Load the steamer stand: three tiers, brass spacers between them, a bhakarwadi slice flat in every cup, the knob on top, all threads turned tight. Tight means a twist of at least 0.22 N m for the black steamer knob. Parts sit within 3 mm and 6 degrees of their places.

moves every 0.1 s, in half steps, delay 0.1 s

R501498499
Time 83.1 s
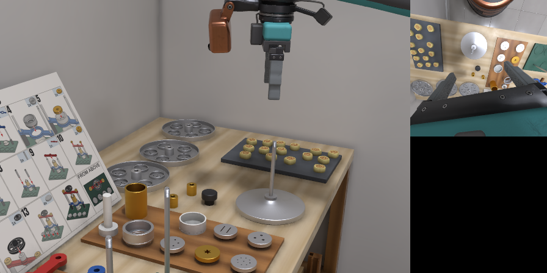C520 R536571496500600500495500400110

R497494505500498500500
R488492519500494497500
R471502542500490494500
R454524568499484490460
R441544585501480489460
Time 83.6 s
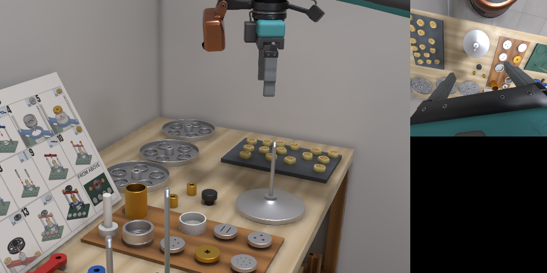C520 R531572503503600500501500400110

R440556592501478489460
R443560589501478489500
R443562589503478489500
R441564587503480489460
R440564586503480489460
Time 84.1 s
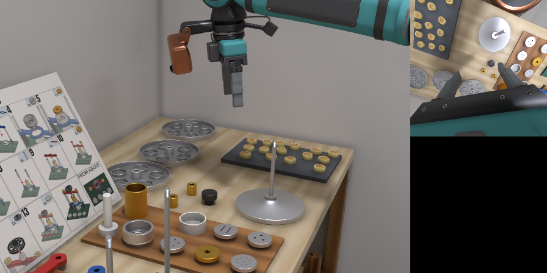C520 R518585522512599502516500401074

R443566586503480489466
R443568586503478489500
R443568586505478490500
R441568585505480490500
R441568585505480490500
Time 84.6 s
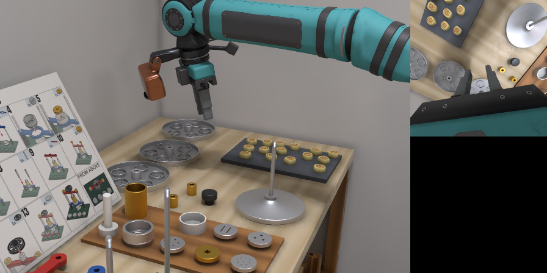C520 R504601543520598506533500405032

R441568585506480489500
R443570586506480489500
R444570585505480490500
R446568581506480492500
R451566574506482492500
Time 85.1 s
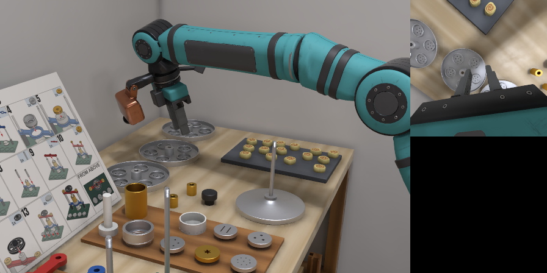C520 R490618563526596513547499412032

R461554556506486495500
R477540537504490496500
R489522518
hold
hold
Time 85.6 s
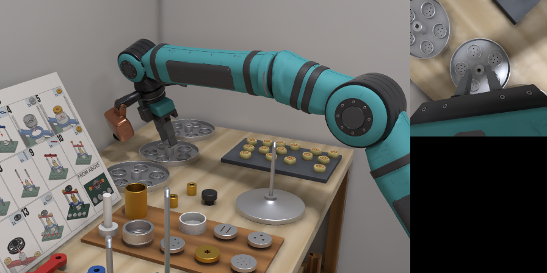C520 R483628573529594519555500416032

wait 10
R503494497
hold
R504494496
hold
hold
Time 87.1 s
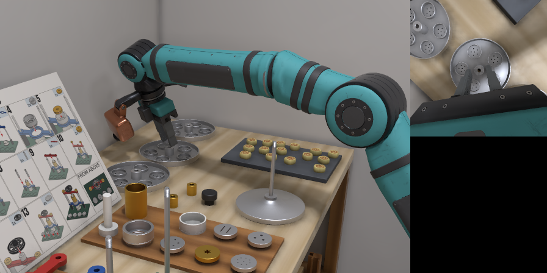C520 R483628573529594519555500416032

R501496499
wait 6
R500510497
R499524496
R499534496
R500530497
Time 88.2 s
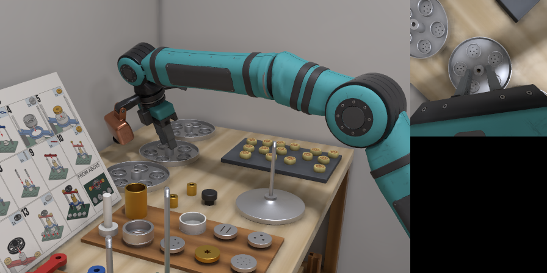C520 R483631573529594519555500416032

R501518499
hold
hold
R503496497500500500468
hold
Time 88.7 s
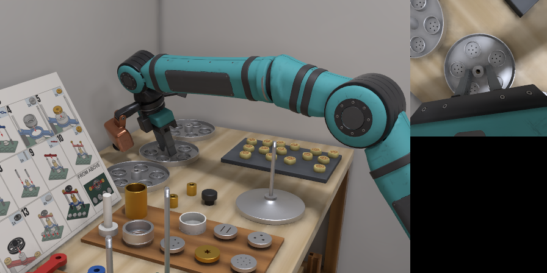C520 R483635573529594519555500416032

hold
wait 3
R501474499
R505450493500502500500
R521422473500508500500
R543406449500514500500
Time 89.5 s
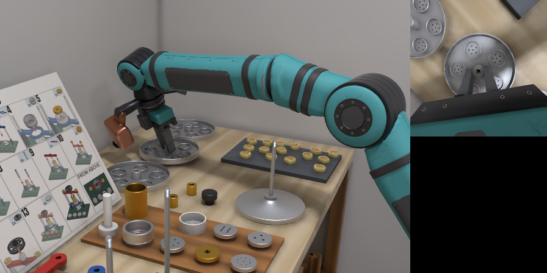C520 R483631573529594518554500416023

R561404427500520500500
R570410413500522500500
R573422408500524500500
R576428405500526500500
R576430405500528500500
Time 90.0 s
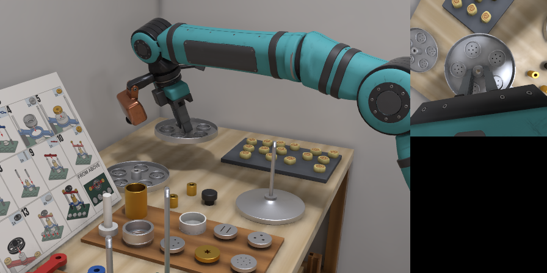C520 R496612557531594514542500409023

R578432404500528500500
R579436402500528500500
R581440401500526500500
R576446405500526500500
R570454413497524500500
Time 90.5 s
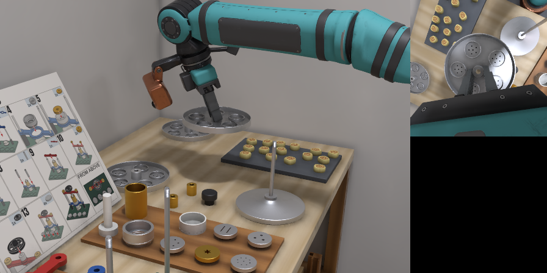C520 R513598536533594508521501402023

R553474434497518500500
R536492457499512499500
R517502477500506500500
hold
hold
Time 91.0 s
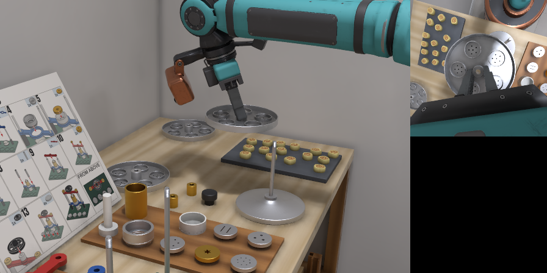C520 R524593522534594502508500400023

hold
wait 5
R514496482
R527496465
R550496436
R563496417
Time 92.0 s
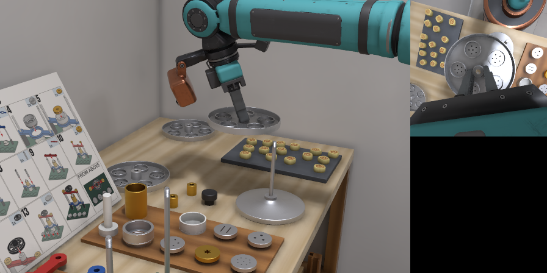C520 R526594519534594502508500400023

R566496414
R557498425
R538504450
R521512470
R508518488
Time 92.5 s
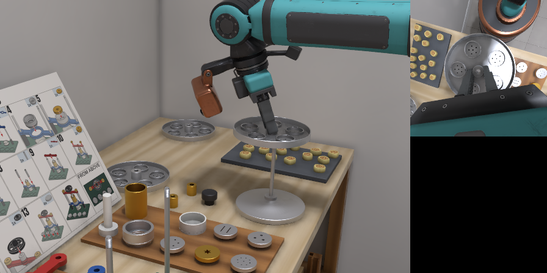C520 R539594503534594503508500400023

R504524496
R501524499
R503520497
R503512497
hold
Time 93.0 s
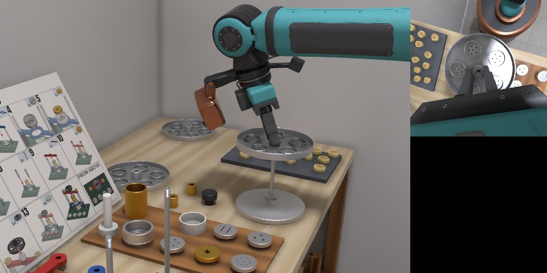C520 R540600502534594502508500400023

R501498499
hold
hold
R500516497
R500540497501502499500
R501572499
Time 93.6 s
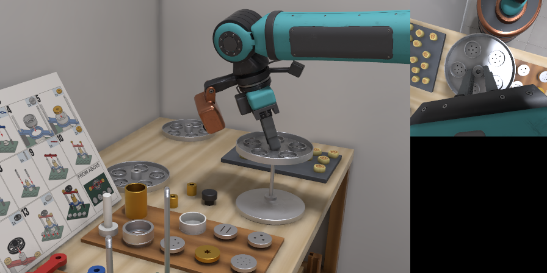C520 R540604502534594502507500400023

R501590499
R503596497
R502588496
R503564497
R501540499
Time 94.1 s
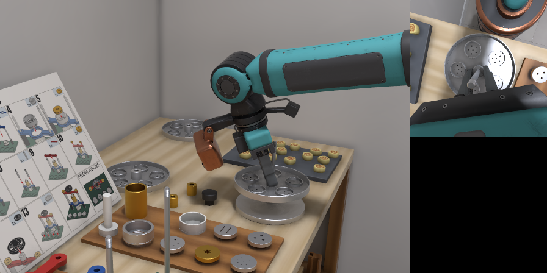C520 R540623502535594503507500400023

R501518499
R501506499500500500510
hold
hold
hold
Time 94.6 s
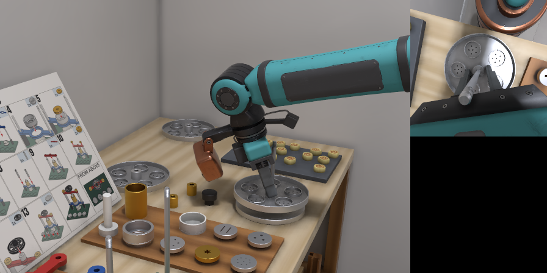C520 R540627502535594502507500400033

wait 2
R502478496
R496460501
R467452517501506504500
R434462540500514508500
R431480573499524514500
R451494601499530517496
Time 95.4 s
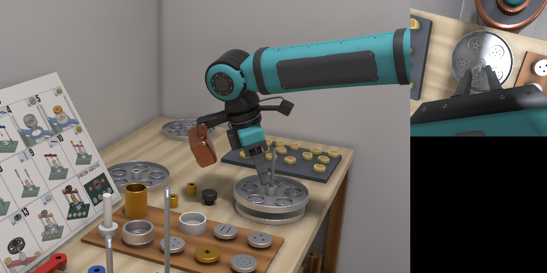C520 R532620506532595501502500400033

R481500616502534520500
R497504623505536520500
R509510624505536520500
R513514625506536519500
R516516626507534520500
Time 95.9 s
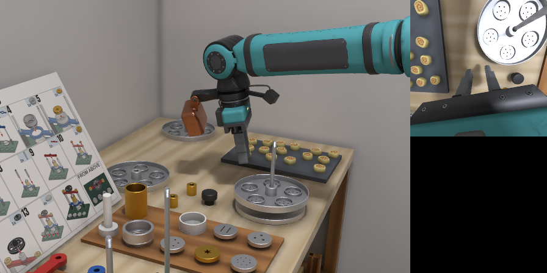C520 R528621530518598495477499403029

R516516623509534519500
R516518614510532518500
R513522601511528515500
R510522574507520510500
R507520544505512506500
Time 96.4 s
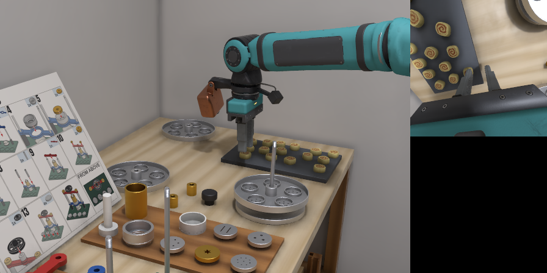C520 R531625558503600498453500412029

R506512519503506503500
R504504504
hold
hold
hold
hold
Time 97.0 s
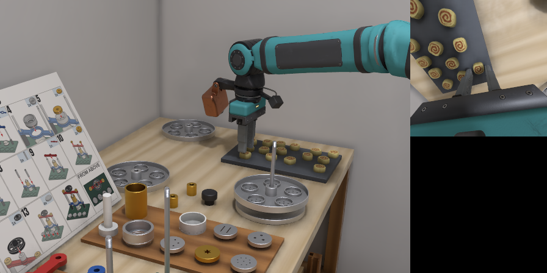C520 R531629564500600500448500415029

hold
R501504499
R501512499501502501500
R500516500
R501514499
R501508499
hold
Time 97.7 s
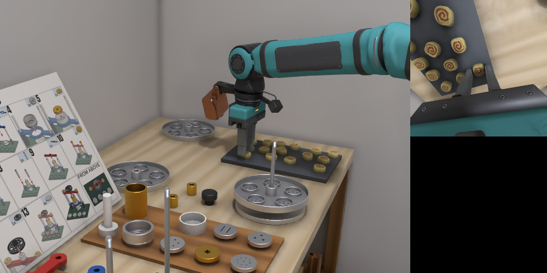C520 R531631564500600500447500415029

hold
R500496497500500500496
hold
hold
hold
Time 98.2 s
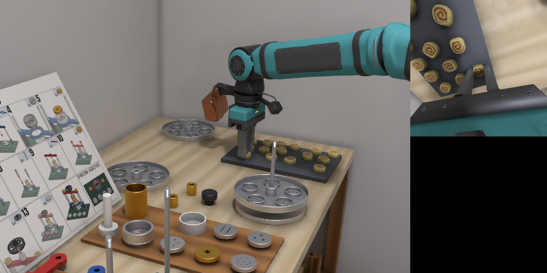C520 R531632564500600500447500415025

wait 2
R501478499
R500458492
R501442459
R499440421
R499450388500498500500
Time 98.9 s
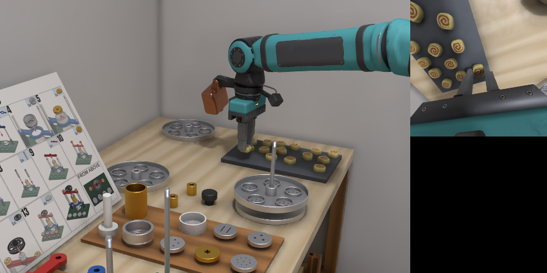C520 R531625560500600500447500415025

R498464375
R497476371
R497482371500498500500
R496486369
R497492371
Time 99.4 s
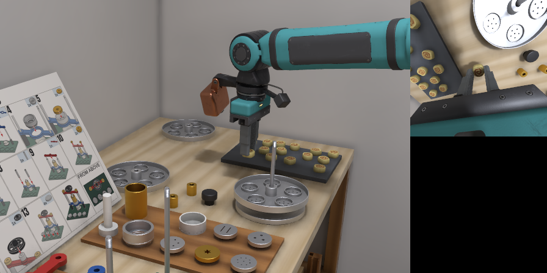C520 R530619532500600501448501414025

R498502378497498500500
R497514392
R498524426
R500526457
R501516483500500500500
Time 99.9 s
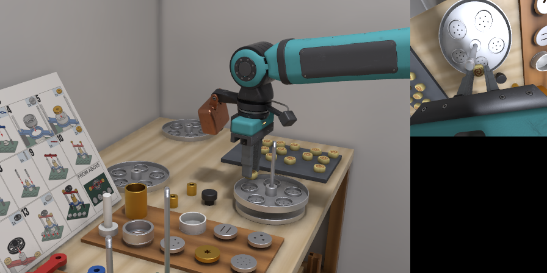C520 R529621509500600500449500414025

R502506493
hold
hold
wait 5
R501506499
R501512499
